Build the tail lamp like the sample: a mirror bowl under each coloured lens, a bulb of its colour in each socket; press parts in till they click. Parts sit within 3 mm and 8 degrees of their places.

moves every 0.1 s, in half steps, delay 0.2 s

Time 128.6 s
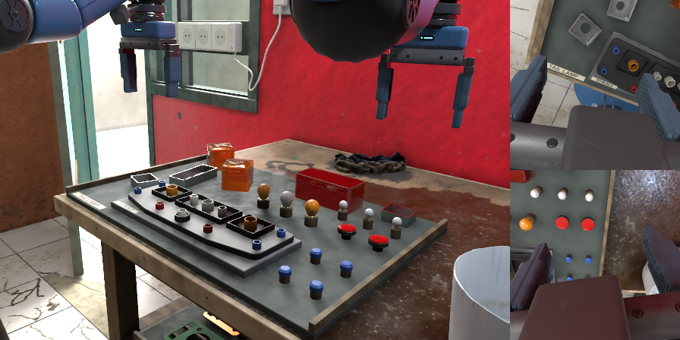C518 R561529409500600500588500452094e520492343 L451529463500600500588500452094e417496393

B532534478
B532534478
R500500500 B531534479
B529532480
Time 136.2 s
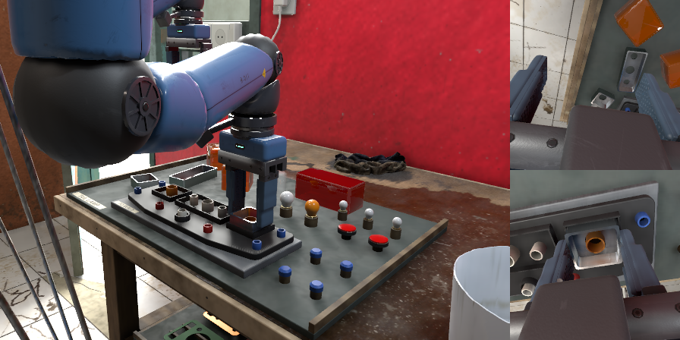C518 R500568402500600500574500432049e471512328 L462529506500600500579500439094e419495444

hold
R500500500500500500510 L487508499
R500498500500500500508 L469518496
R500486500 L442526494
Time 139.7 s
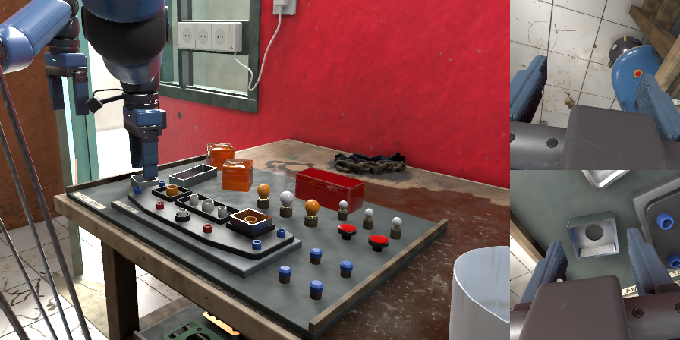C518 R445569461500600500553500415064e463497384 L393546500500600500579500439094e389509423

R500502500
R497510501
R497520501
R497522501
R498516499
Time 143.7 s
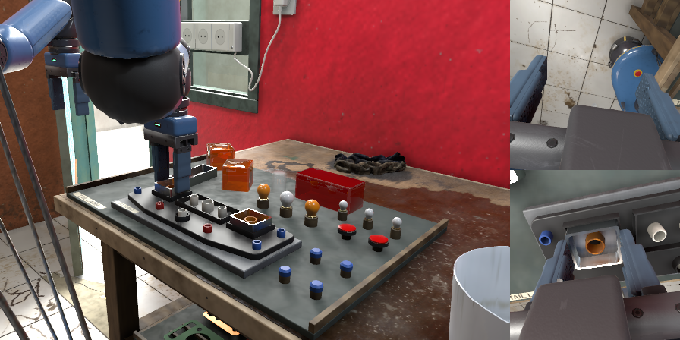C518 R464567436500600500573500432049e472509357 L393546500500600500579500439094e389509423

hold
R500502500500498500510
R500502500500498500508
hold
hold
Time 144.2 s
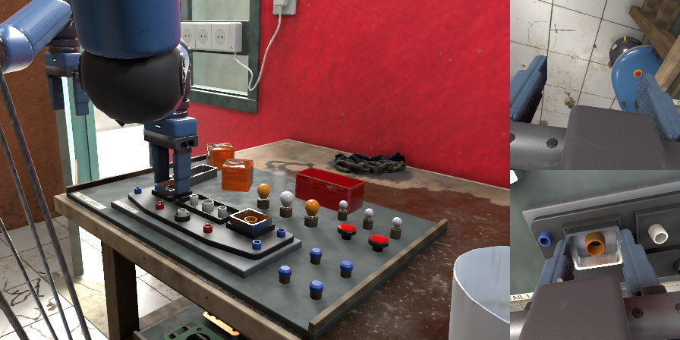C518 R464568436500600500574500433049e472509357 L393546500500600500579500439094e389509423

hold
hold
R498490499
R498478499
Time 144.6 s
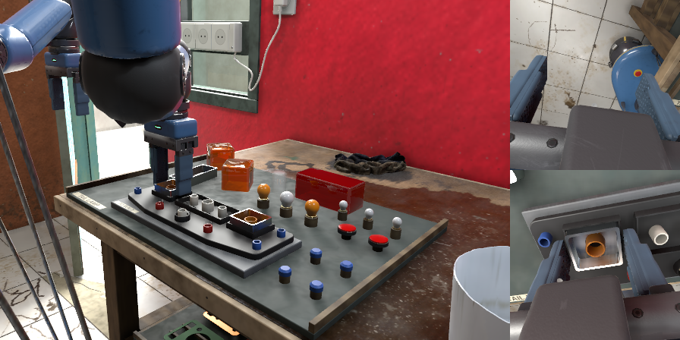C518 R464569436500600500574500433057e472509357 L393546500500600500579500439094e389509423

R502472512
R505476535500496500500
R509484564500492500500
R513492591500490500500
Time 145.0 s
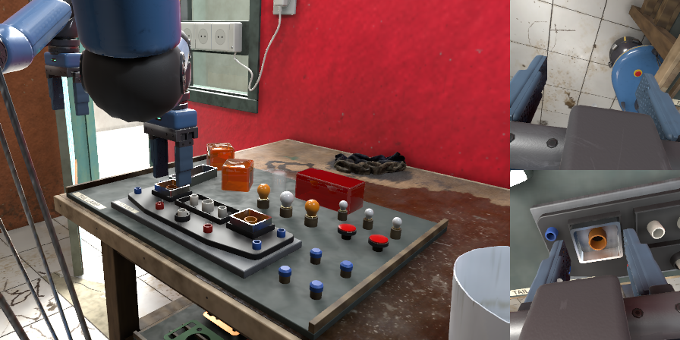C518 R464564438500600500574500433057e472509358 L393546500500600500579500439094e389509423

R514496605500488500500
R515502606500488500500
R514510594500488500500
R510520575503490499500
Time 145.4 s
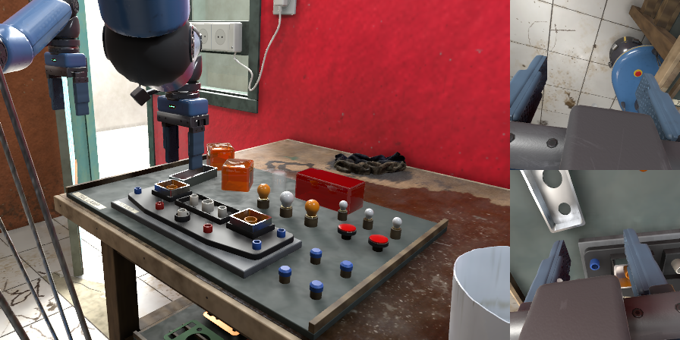C518 R467563458500600499580500439057e471502376 L393546500500600500579500439094e389509423

R506524550503494499500
R504524523
R502516505
R501508498
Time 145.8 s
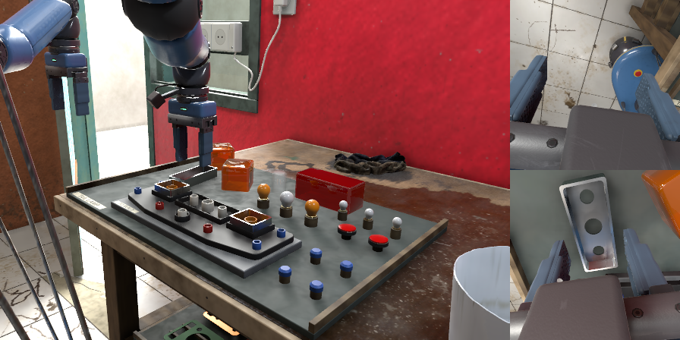C518 R469567473500600499583499444057e471490395 L393546500500600500579500439094e389509423

hold
hold
hold
R497510501500498500500
R497522501
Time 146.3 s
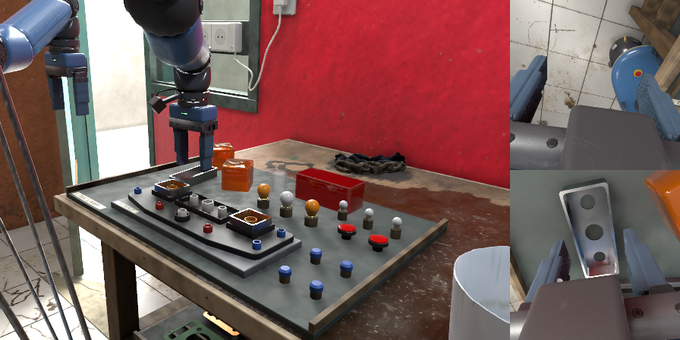C518 R469569473500600500583500444057e472489396 L393546500500600500579500439094e389509423

R500522500
R500516500
R500510500
hold
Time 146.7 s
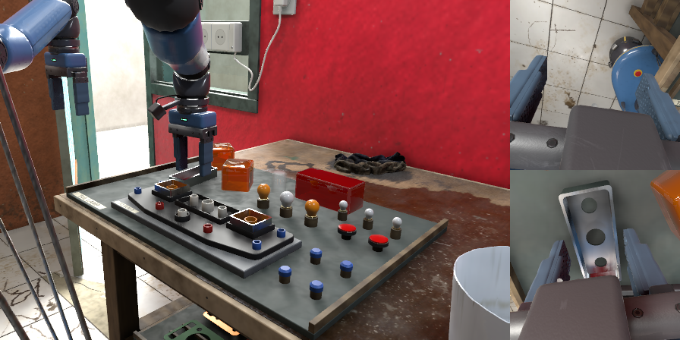C518 R469572473500600500584500445057e471487398 L393546500500600500579500439094e389509423

hold
R500498500500500500482
hold
hold
hold
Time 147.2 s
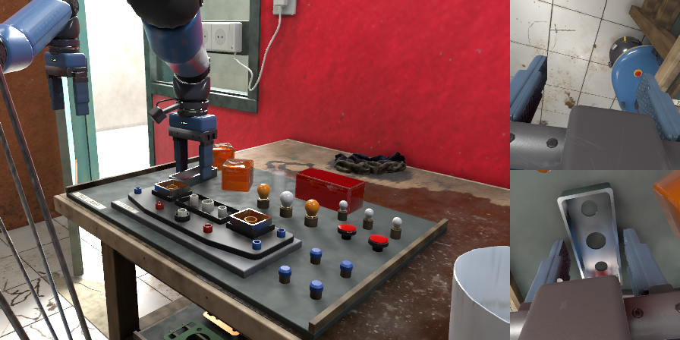C518 R469574473500600500584500445057e471486399 L393546500500600500579500439094e389509423

hold
hold
R501498498500500500494
R501486498
R502472496500498500500
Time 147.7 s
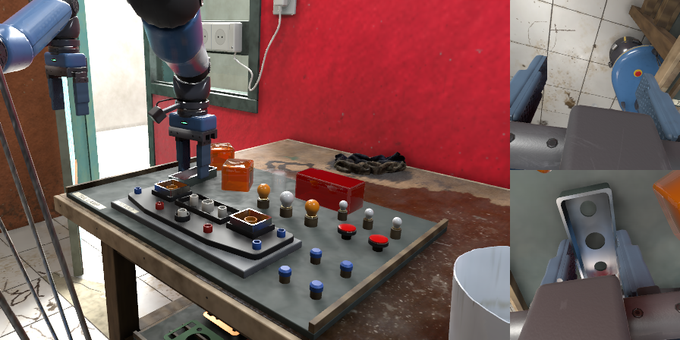C518 R469574473500600500584500445043e471486399 L393546500500600500579500439094e389509423

R503454486500490500500
R506444474500480500500
R509452463500472500500
R510468454500468500500
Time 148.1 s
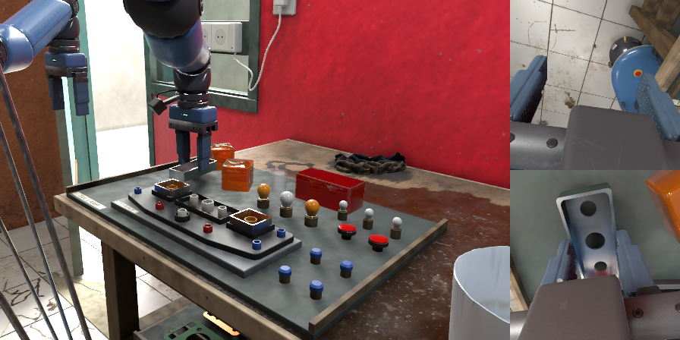C518 R469568472500600500585500448043e472490394 L393546500500600500579500439094e389509423

R511482451498466499500
R513490453498464499500
R513496453500464500500
R511498451500464500500
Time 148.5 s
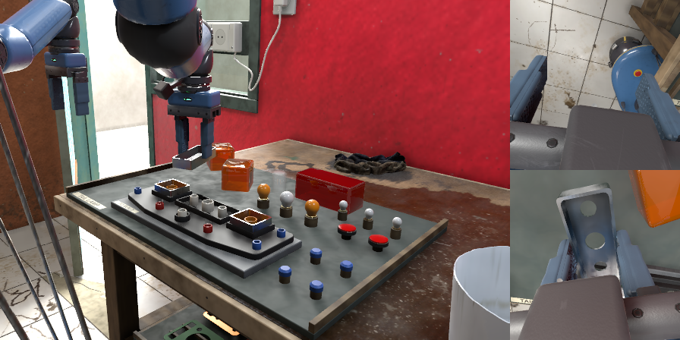C518 R471560463500600501595500469043e473499383 L393546500500600500579500439094e389509423

R511500451498464499500
R513500453498464499500
R513500453500464500500
R511500453500464500500
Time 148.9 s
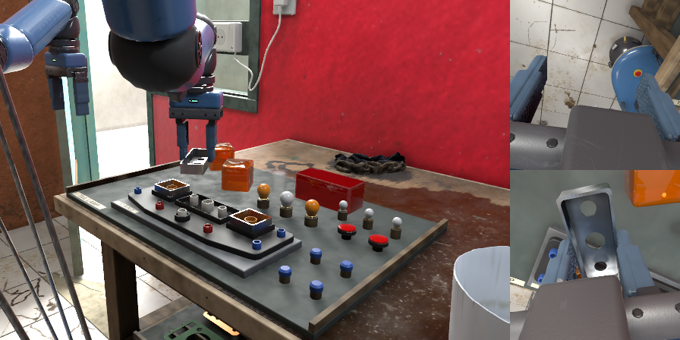C518 R474559452500600500600500496043e474504372 L393546500500600500579500439094e389509423

R511500453500464500500
R513500453500464500500
R513500451498464499500
R511500451498464499500
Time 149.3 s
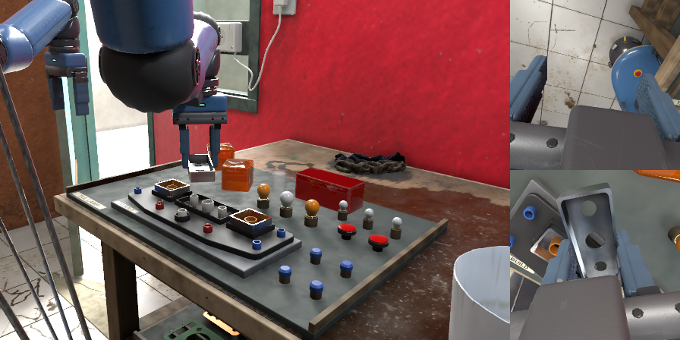C518 R476559442500600501597500524043e474508362 L393546500500600500579500439094e389509423

R511500453500466500500
R511500453500466500500
R513500453498466499500
R512502455498466499500
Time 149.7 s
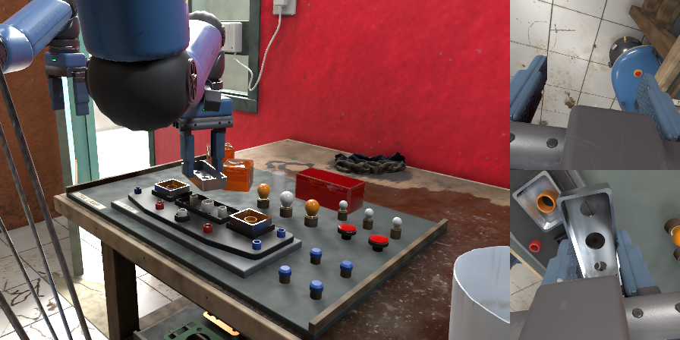C518 R479559431500600501587500550043e475511352 L393546500500600500579500439094e389509423

R509506463500472500500
R507512473500478500500
R504516484500488500500
R501518492500496500500
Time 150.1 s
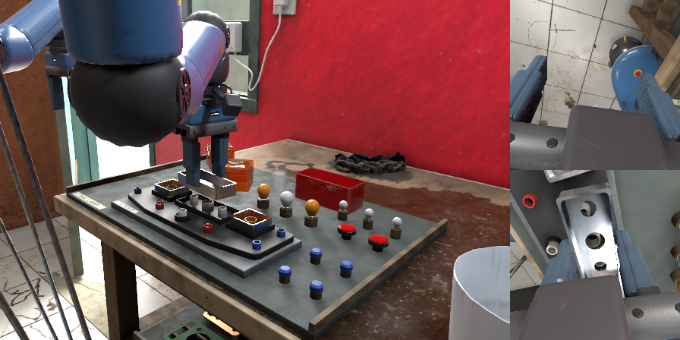C518 R481560422500600500572500569043e474512343 L393546500500600500579500439094e389509423

hold
R500502500
hold
hold
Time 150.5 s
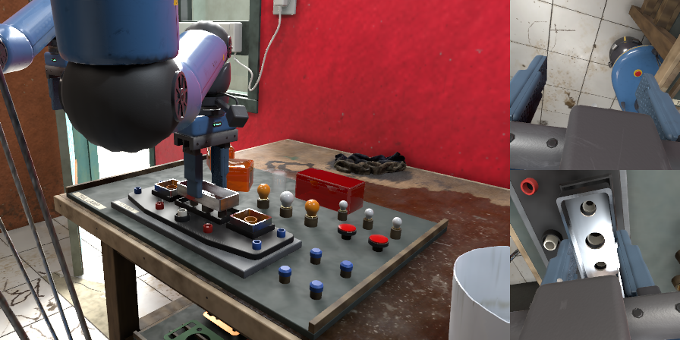C518 R482563419500600500568500574043e474512340 L393546500500600500579500439094e389509423

R501502503
R501506503500498500500
R500510500
R500512500
R500514500
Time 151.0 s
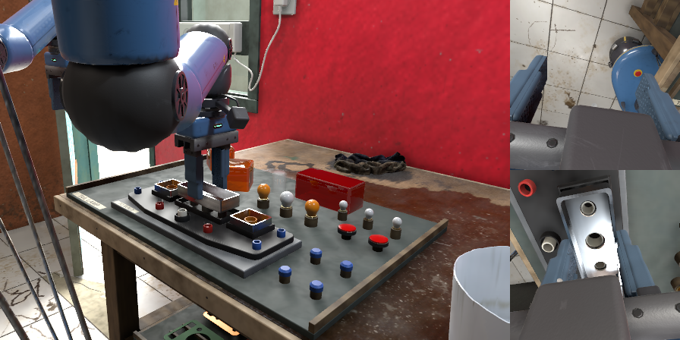C518 R482564420500600500567500574043e474512340 L393546500500600500579500439094e389509423

R500516500
R500514500
R500510500
hold
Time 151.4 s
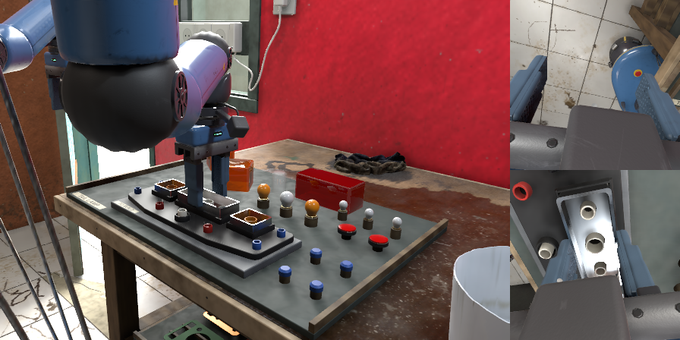C518 R482567420500600500567500574043e474512340 L393546500500600500579500439094e389509423

hold
hold
R500502500500500500510
R500502500500500500508
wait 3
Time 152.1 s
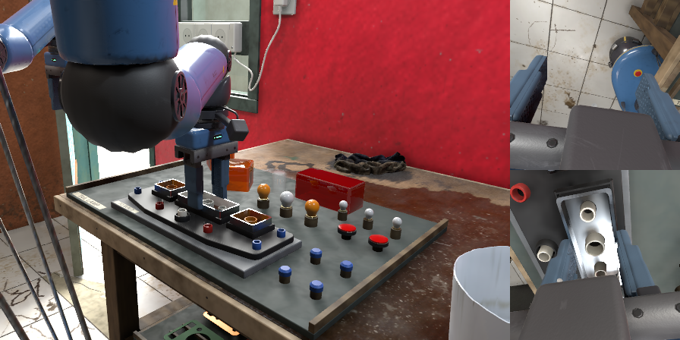C518 R482568420500600500567499574043e474512340 L393546500500600500579500439094e389509423

hold
R500490500
R500476500
R510468497500504500493
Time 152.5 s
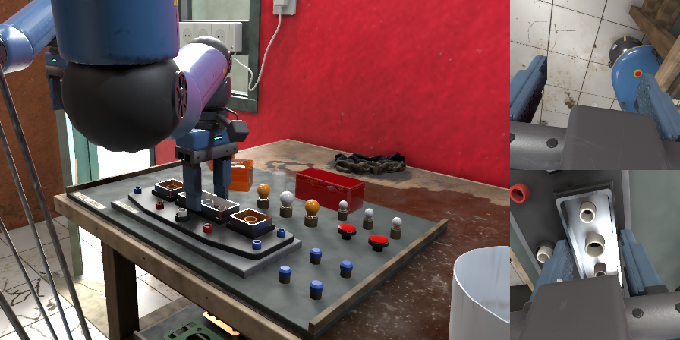C518 R482568420500600500567500574051e474512340 L393546500500600500579500439094e389509423

R531470493500510500500
R557478488500520500500
R583488482500530500500
R599498480500534500500
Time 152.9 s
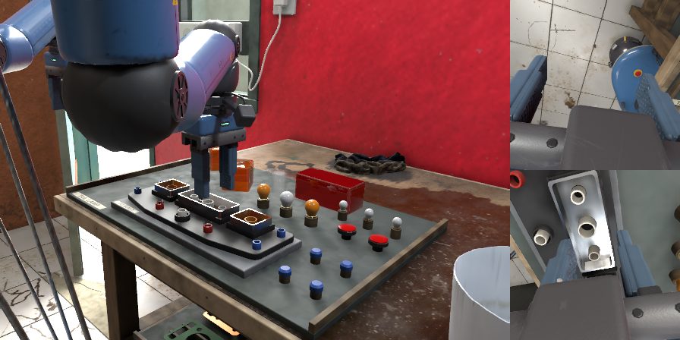C518 R487562419500600501571499570044e474512340 L393546500500600500579500439094e389509423

R603500479500536500500
R604500478498538499500
R604502478498538499500
R603506479501536498500
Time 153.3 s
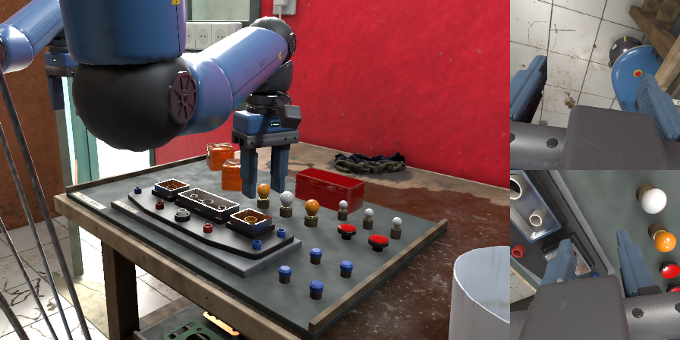C518 R508561414499600501587500549044e476512341 L393546500500600500579500439094e389509423

R602510479501536498500
R590516480498532499500
R571524484498526499500
R549526492499516497500
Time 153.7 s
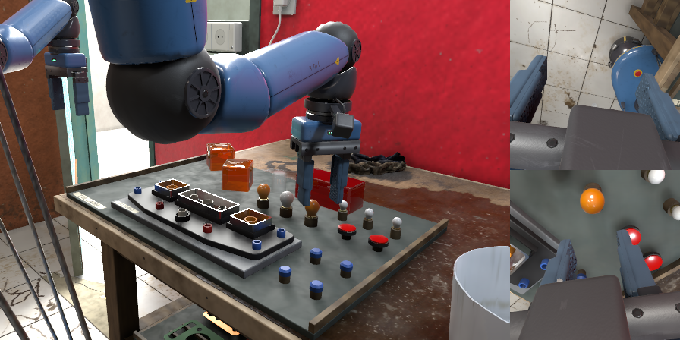C518 R530563410499600501597501523044e481511345 L393546500500600500579500439094e389509423

R523524496501508498500
R505516498
hold
R500500500
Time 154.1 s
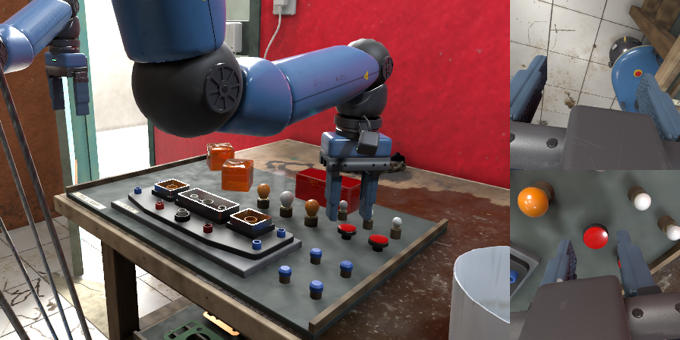C518 R539568408500600500599500513044e486510348 L393546500500600500579500439094e389509423

R500500500
hold
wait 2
R500514500
R500528500
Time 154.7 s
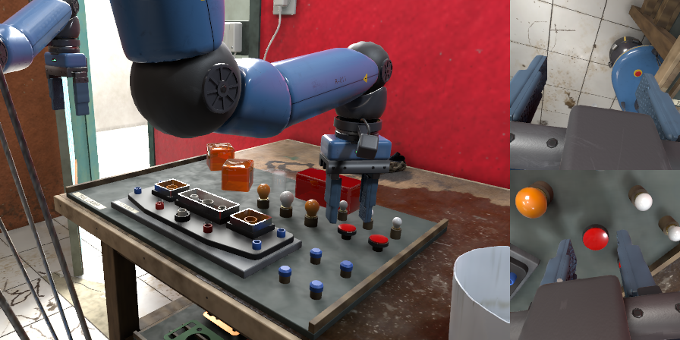C518 R539569408500600500599500513044e486510348 L393546500500600500579500439094e389509423

R502528501
R502522501
R500512500
hold
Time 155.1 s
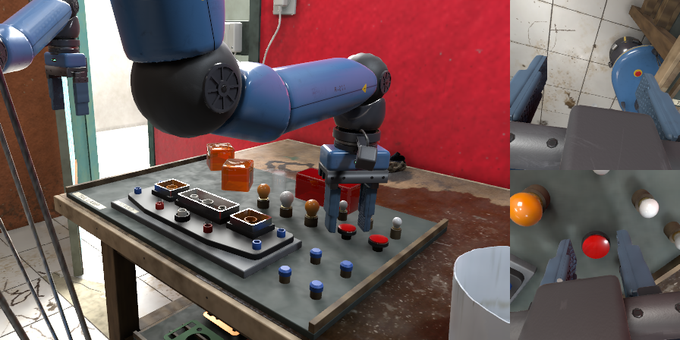C518 R539573408500600500599500513044e486510348 L393546500500600500579500439094e389509423

hold
R500500500500500500460
R500500500500500500460
R500500500500500500460
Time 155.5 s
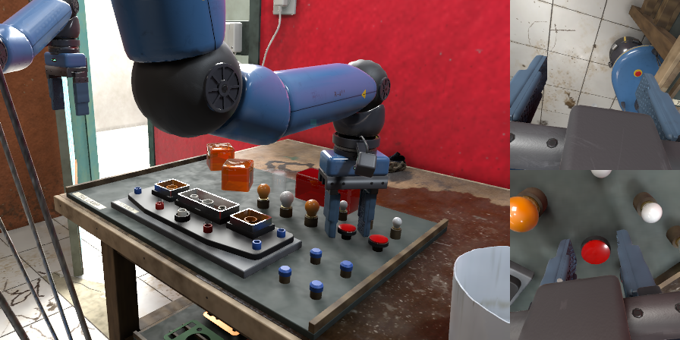C518 R539575408500600500599500513044e486510348 L393546500500600500579500439094e389509423

R500498500500500500460
hold
hold
R500498500
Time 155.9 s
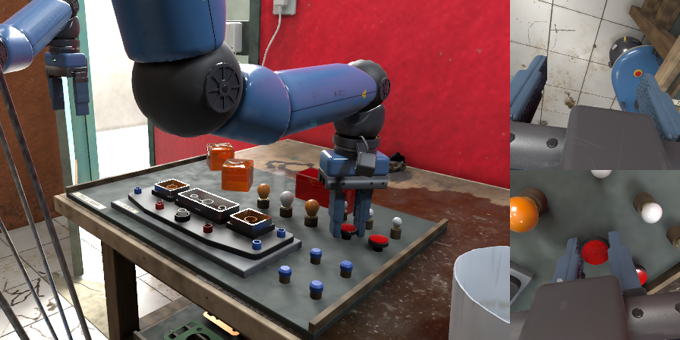C518 R539575408500600500599500513028e486510348 L393546500500600500579500439094e389509423

R500486500
R498470499
R482456497500504500500
R462446493500510500500
R432458487498518499500
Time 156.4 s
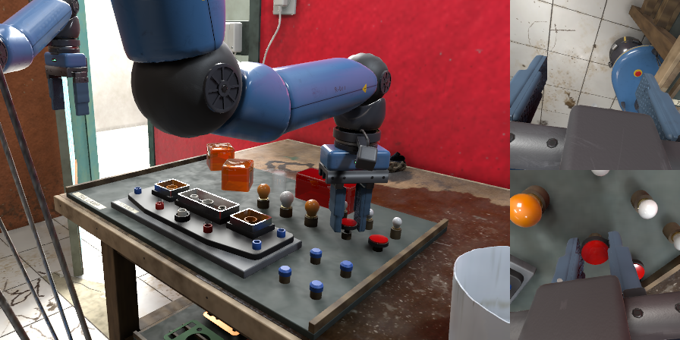C518 R539572408500600500599500513028e486510348 L393546500500600500579500439094e389509423

R407476484499526502500
R396490484499528502500
R395498483499528502500
R395502483500528500500
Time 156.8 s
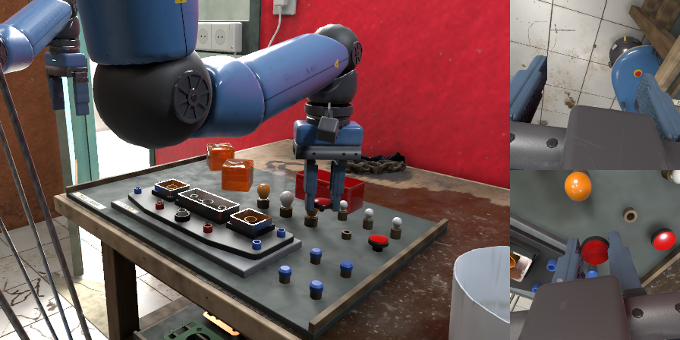C518 R525563406501600500600499500028e478512341 L393546500500600500579500439094e389509423

R396502484502528501500
R401502484501528503500
R407504484499526502500
R423506488499522502500
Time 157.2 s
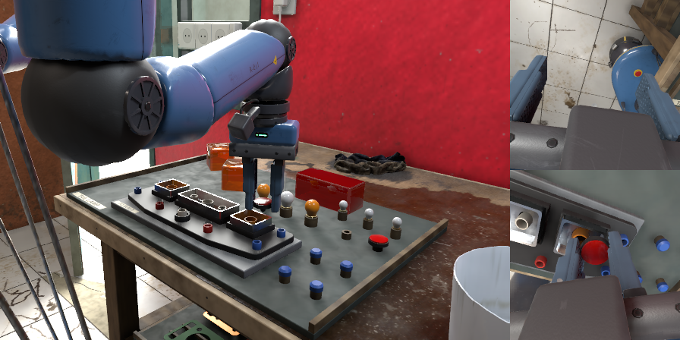C518 R502563402501600500598499478028e471512328 L393546500500600500579500439094e389509423

R443510492501516503500
R469514496501508503500
R490518498
R500512500
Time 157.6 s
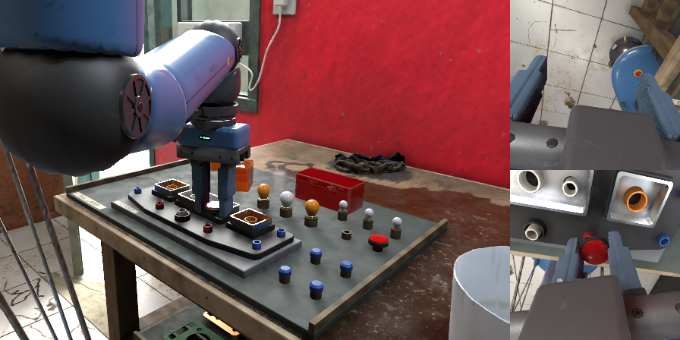C518 R486564399500600500593500463028e471511321 L393546500500600500579500439094e389509423

hold
R500500500
hold
hold
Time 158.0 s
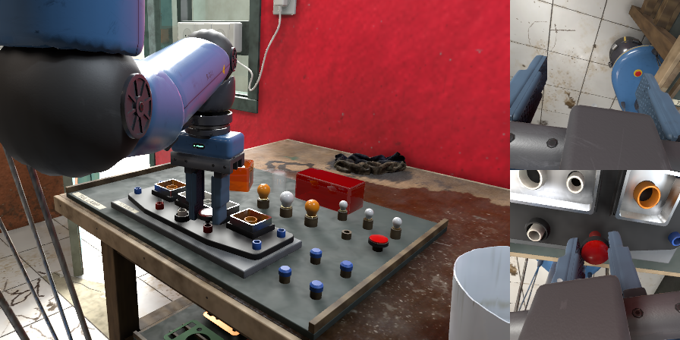C518 R484566399500600500592500462028e471511320 L393546500500600500579500439094e389509423

R500504500
R502508501
R502510501
R500512500
R500514500
